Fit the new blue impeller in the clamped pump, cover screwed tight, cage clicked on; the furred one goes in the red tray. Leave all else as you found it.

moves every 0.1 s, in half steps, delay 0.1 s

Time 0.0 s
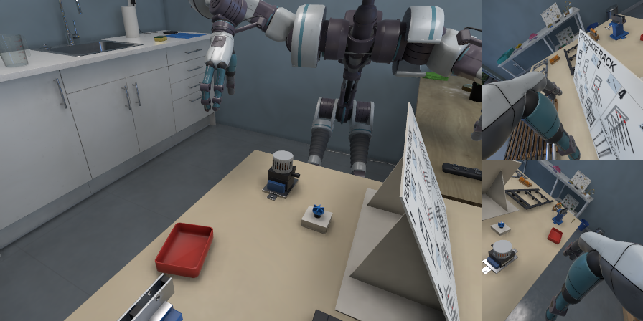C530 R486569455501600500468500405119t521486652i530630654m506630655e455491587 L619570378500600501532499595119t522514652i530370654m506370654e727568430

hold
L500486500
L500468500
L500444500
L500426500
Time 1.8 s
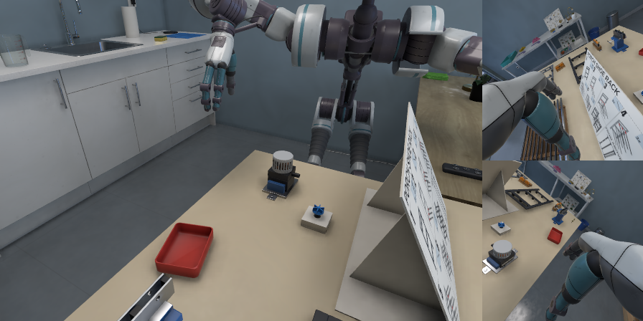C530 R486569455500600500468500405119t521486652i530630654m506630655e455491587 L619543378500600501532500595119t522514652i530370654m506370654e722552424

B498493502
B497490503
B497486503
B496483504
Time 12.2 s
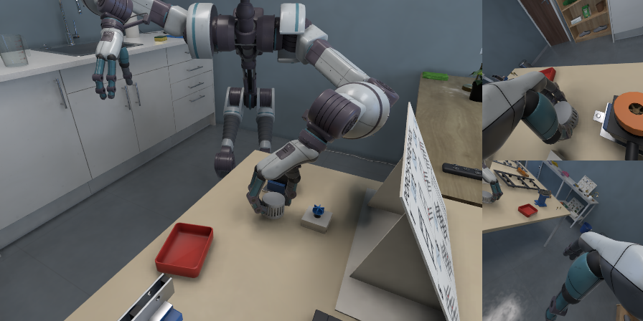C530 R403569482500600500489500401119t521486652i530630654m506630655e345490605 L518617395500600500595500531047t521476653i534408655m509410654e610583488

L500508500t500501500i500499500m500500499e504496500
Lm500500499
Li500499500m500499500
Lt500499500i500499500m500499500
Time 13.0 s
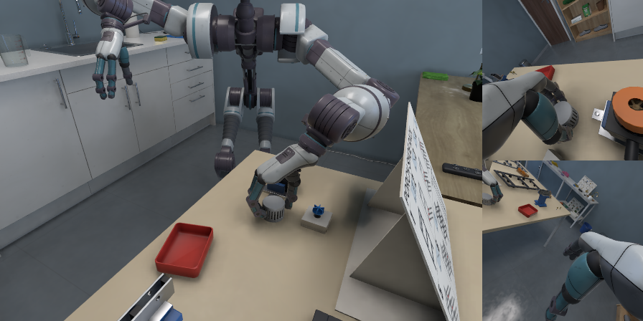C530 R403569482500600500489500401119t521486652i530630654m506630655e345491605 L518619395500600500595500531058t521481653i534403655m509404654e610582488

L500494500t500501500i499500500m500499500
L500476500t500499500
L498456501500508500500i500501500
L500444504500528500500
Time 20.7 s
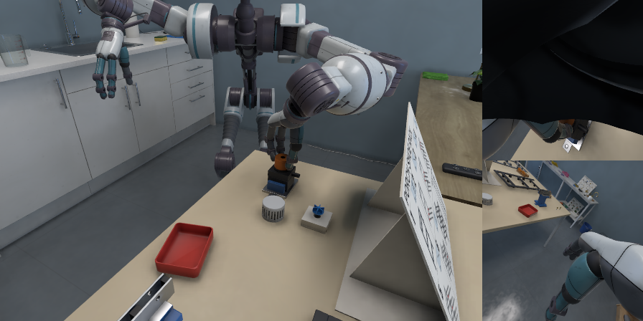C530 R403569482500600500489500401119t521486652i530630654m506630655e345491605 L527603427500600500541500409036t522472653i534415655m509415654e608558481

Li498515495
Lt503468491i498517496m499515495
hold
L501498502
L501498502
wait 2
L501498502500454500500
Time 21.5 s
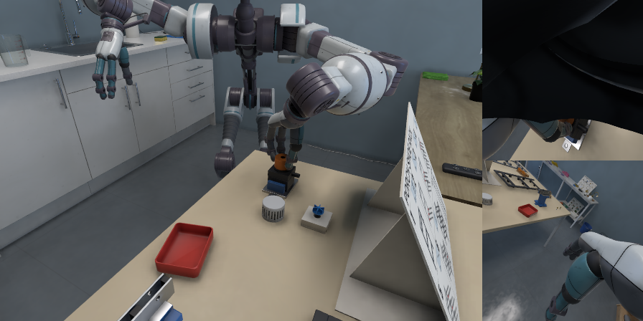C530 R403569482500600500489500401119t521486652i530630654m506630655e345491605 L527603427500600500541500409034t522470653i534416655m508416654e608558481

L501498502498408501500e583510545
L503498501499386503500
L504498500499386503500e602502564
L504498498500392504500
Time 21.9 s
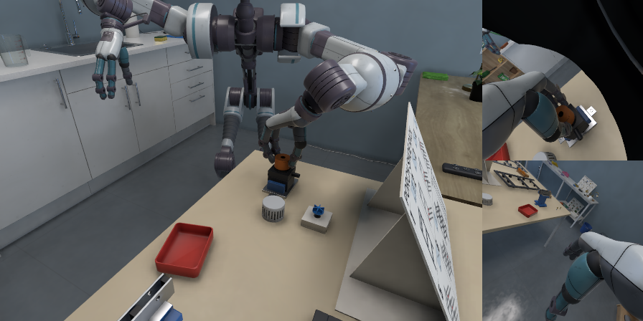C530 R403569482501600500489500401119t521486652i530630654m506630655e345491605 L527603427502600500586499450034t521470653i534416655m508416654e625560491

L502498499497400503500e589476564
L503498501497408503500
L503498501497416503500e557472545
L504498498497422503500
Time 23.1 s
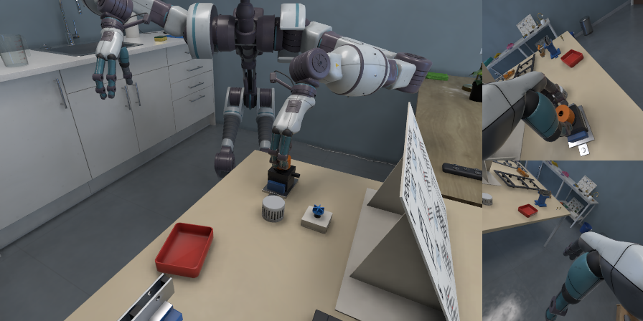C530 R403569482500600500489500401119t521486652i530630654m506630655e345490605 L527603427499600501523499597034t522470653i535415655m509416655e636565500

L500498500498388496500t501490498i499505499m500505499
L500498500500390496500t499500500i500499500m500499500e401516434
L501498502500426496500t499500500
L499498503500470496500t500500499i500499500m500499500
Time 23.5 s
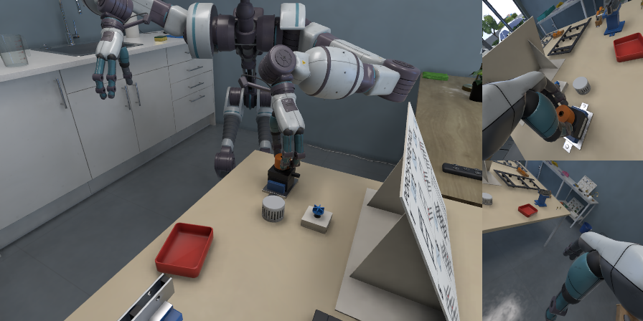C530 R403569482500600500489500401119t521486652i530630654m506630655e346490605 L527603427498600500449499586038t522472653i535414655m509414655e620568489

L501500502498494496500t501500500
Lt501502500i500498500m500498500
L500500500t500505500i500494500m500494500
Lt499505500i499494500m500495500
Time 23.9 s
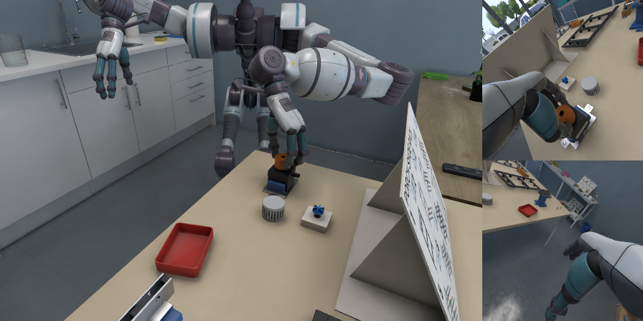C530 R403569482500600500489500401119t521486652i530630654m506630655e345490605 L527603427500600499444500583041t523473653i535412655m509412655e619568488

Lt499502500i499497500
hold
L499502498
Li500501500
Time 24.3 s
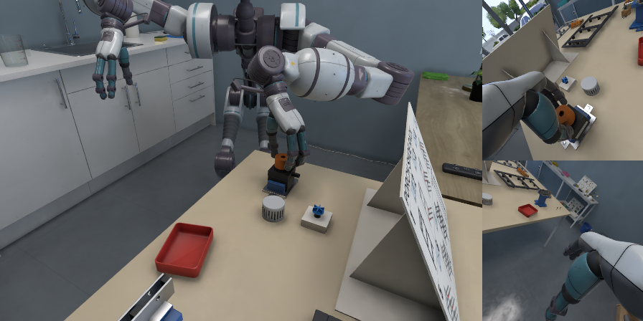C530 R403569482500600500489500401119t521486652i530630654m506630655e345490605 L527603427500600500444500583048t522476653i534407655m509408655e619568488

hold
hold
L500500500502546499500
L502500499502592499500e585478550
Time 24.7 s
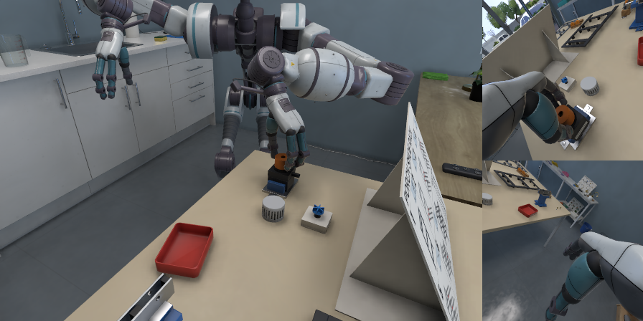C530 R403569482501600500489500401119t521486652i530630654m506630655e345490605 L526603427501600500454500589048t522476653i534408655m509408655e621568490

L504498500501610502500
L504498500499610503500e590478566
L503500501500602504500e572472556
L502498499500592504500
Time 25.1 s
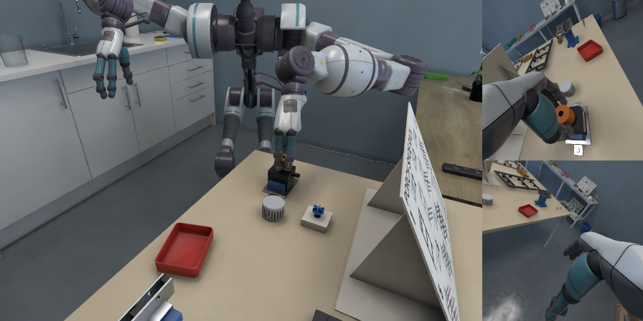C530 R403569482501600500489500401119t521486652i530630654m506630655e345491605 L527603427502600500529499596048t522476653i534408655m509408655e638562501

L500498500500586504500
L501498497500582504500e521492519
L502500499502580504500
L502500499502580504500
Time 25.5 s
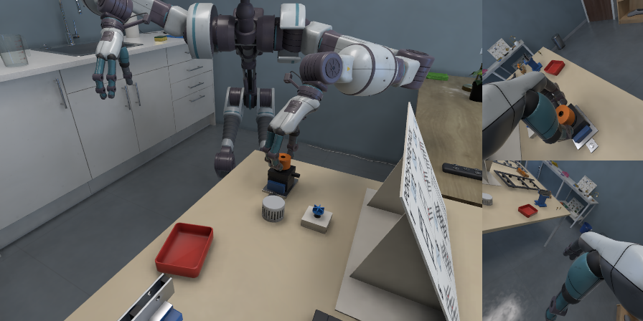C530 R403569482501600500489500401119t521486652i530630654m506630655e345491605 L527603427501600500578499563048t522476653i534408655m509408655e642560505

L499500498501582502500
L499500498503582501500e468508472
L497500499503586501500e457500462
L498500501502592499500
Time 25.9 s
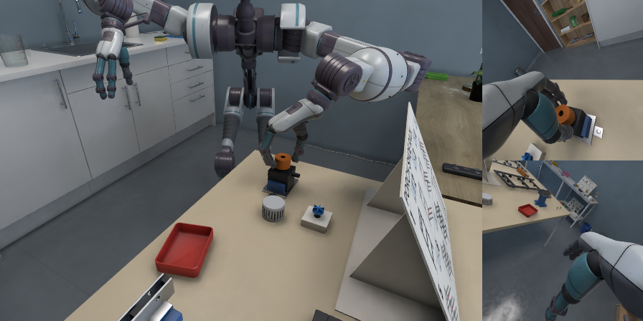C530 R403569482500600500489500401119t521486652i530630654m506630655e345490605 L527603427500600499600500508048t522476653i534408655m509408655e637561500

L498502501502600499500
L497500499502608499500e408502433
L497500499503614497500t500498500i500504500m500503500
L496498500501616497500t500495500i500506500m500506500e393484435
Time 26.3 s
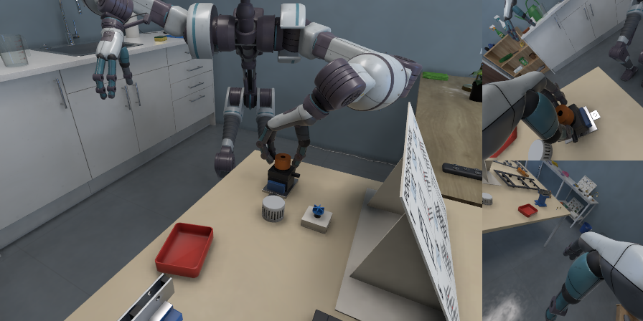C530 R403569482500600500489500401119t521486652i530630654m506630655e346490605 L527603427499600499578500438047t522476653i534409655m509409655e620562488

L496500502503602497500i500507500e407472447
L498498501502560495500t500496500i500507500m500506500
L500498500500522496500t499501500i500502499m500506499
Lt500492498i499506498m500504498
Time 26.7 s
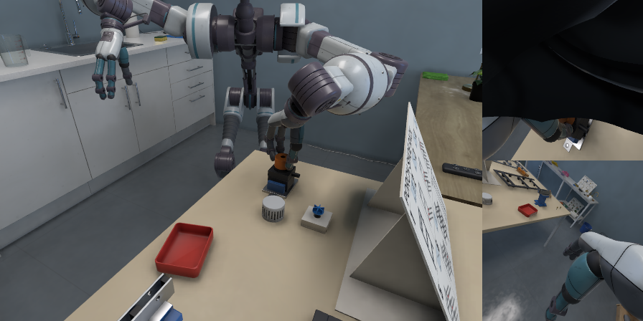C530 R403569482500600500489500401119t521486652i530630654m506630655e345490605 L527603427499600500541500409038t522473653i534414655m509415655e608559481

Lt501479495i498511497m500508496
L500500500501486497500t503468491i498516496m500513495
L500500500500448500500t503468491i498517496m499515495e545502522
L502498499500410500500t503472492i498515496m499513495
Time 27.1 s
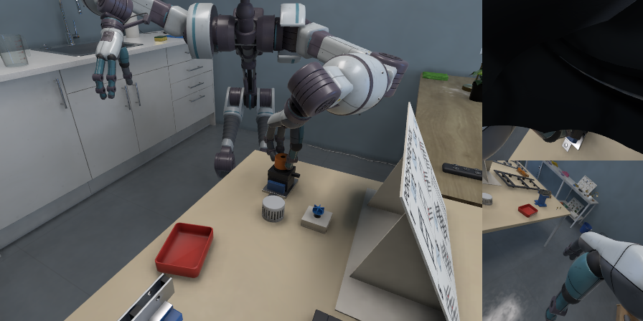C530 R403569482501600500489500401119t521486652i530630654m506630655e345490605 L527603427501600500554500416035t522471653i534416655m509416654e611559482

L502498499499392503500t502476493i498514496m499511496e596506554
L501500497499390503500t503473492i498516495m500513495
L501498497499392503500t503469491i497517495m500515495
L503498497497396503500e586478561
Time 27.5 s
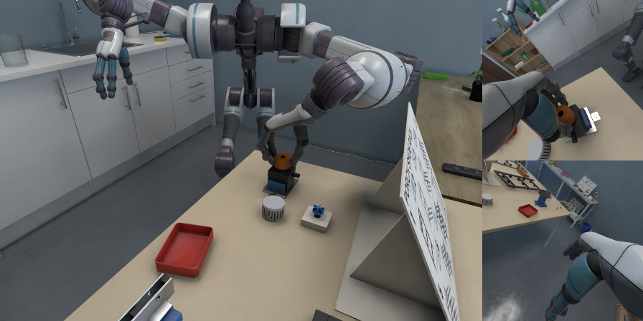C530 R403569483501600500489500401119t521486652i530630654m506630655e345491605 L527603427502600501598498478034t522470653i535416654m509416654e630560494

L503498497497406503500
L504498498497416503500i497518495e557470545
L503498497497422503500
L501498497497426503500
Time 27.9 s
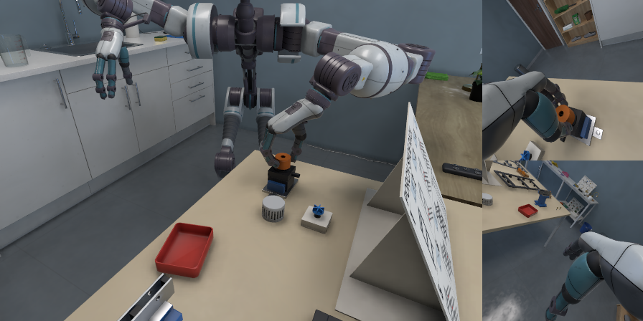C530 R403569483501600500489500401119t521486652i530630654m506630655e345491605 L527603427501600501592499540034t522470653i534415655m509416654e641554503

L501498497496428502500e517472514
L503498497498428501500
L502498499498426501500
L502500499498424501500e485496487
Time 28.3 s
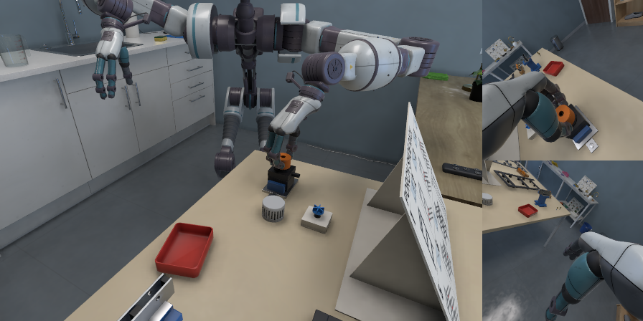C530 R403569483501600500489500401119t521486652i530630654m506630655e345490605 L527603427500600501559499581034t522471653i534415655m509416654e643551504

L502498499497418499500
L502498499499410498500
L502498499499402498500e440500448
L502496499499396498500
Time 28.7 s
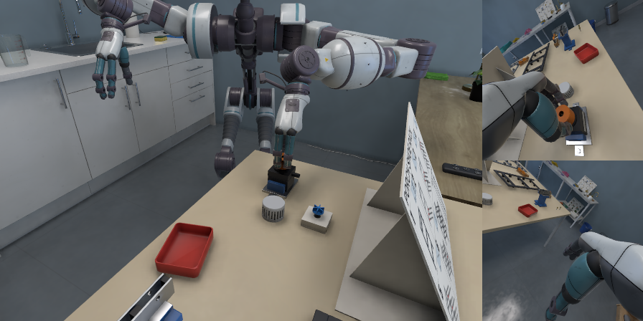C530 R403569482500600500489500401119t521486652i530630654m506630655e345490605 L527603427499600501499499600034t523471653i534415655m509416654e636551497

L500496500499392498500e409500433
L500494500501390497500e399502433
L499494503501402497500e407480442
L498498501500442496500
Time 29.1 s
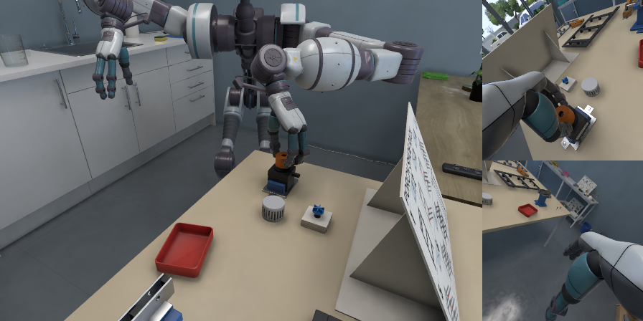C530 R403569482500600500489500401119t521486652i530630654m506630655e346490605 L527602427498600500430499572034t522471653i534416655m509416654e618550485

L498500501
Li498517496m500514495
Lt501476493i499513496m500510496
L500502500502500499500t501478494i499512497
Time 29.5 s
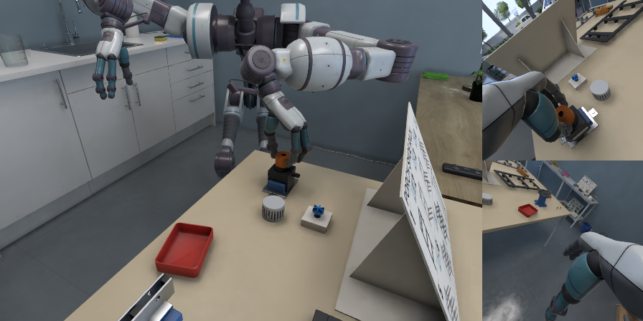C530 R403569482500600500489500401119t521486652i530630654m506630655e345490605 L527601427500600499425500566034t522471653i534416655m509416654e615549483

L500500500
L500492500500502500500e500484500
L500480500500504500500e503468501
L506462499500508500500e511444506
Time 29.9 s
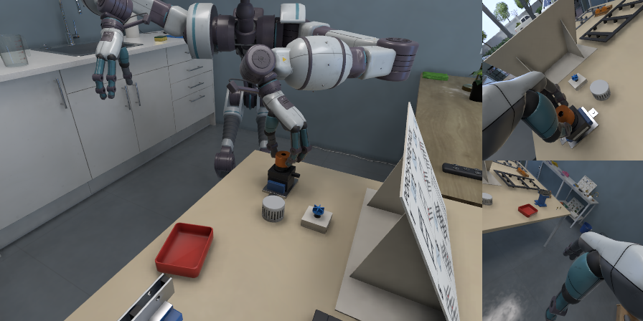C530 R403569482500600500489500401119t521486652i530630654m506630655e345490605 L527600427500600500425500566035t521471653i535416655m509416654e615546483

L515448495500512500500e521420513
L547468484500516500500t503475494i498513497m499511496e546416530
L582506473501520502500t504472492i497515496m499513495e574454549
L607546464501522502500t504468491i497517496m499514495e589500559
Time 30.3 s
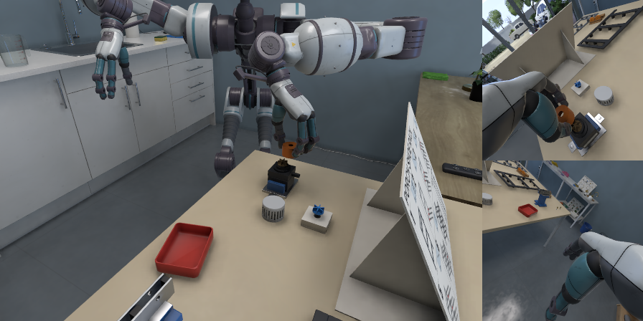C530 R402569483501600500489500401119t521486652i530630654m506630655e345491605 L536595424501600500433501574035t521471653i534416655m508416654e624532489

L608570463501524502500i497517495e591538563
L597578466500524500500m500514495
L580578474498522501500
L552572484498516501500
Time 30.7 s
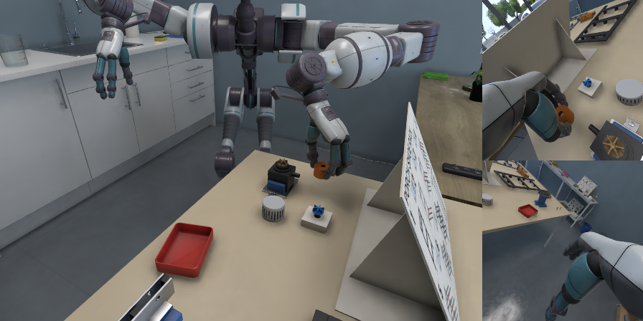C530 R403569482501600500489500401119t521486652i530630654m506630655e345491605 L556609417500600501446500584034t521471653i534416655m508416654e639540500

L527564492498508501500
L509548496498504501500t504469491
L502532499t503477494i498513497m500510497
L500516500t501489498i499506499m500505499e500500500
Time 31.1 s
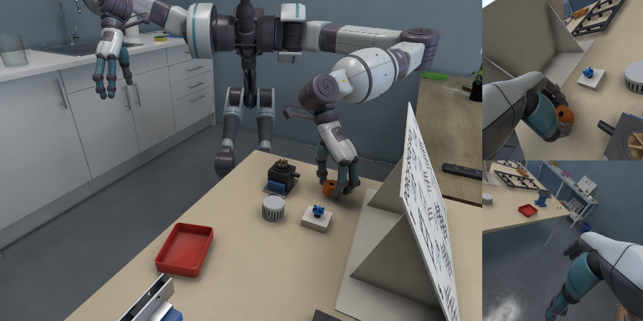C530 R403569482501600500489500401119t521486652i530630654m506630655e345491605 L559619416500600500450500587034t521471653i534416655m508416654e642545503

L500510500t499500500i500499500m500501500
Lt500501500m500500499
Lm500499500
Lt501500500i500499500
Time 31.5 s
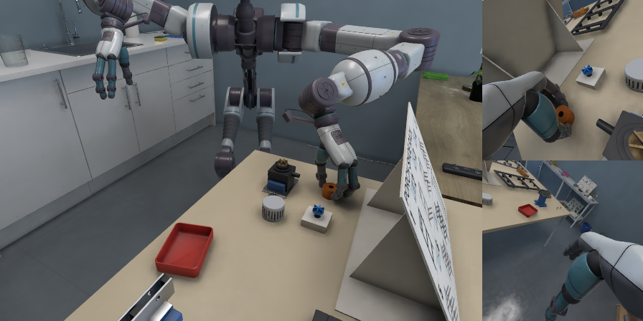C530 R403569482500600500489500401119t521486652i530630654m506630655e345490605 L559621416500600500450500587038t521473653i534414655m508414654e642544502

Lt500501500i500498500m500498500
Lt500505500i500493500m500494500
Lt500505500m500493500
Lt500502500i499496500m500496500
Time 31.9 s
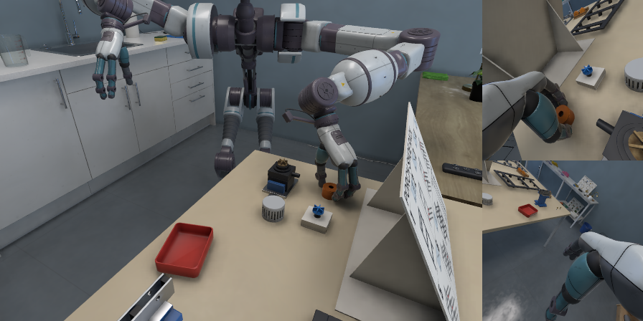C530 R403569482500600500489500401119t521486652i530630654m506630655e345490605 L559621416500600500450500587048t521477653i534408655m509409655e642544502

L500496500i499500500
L500480500
L498462501
L496446502500504500500t500499500
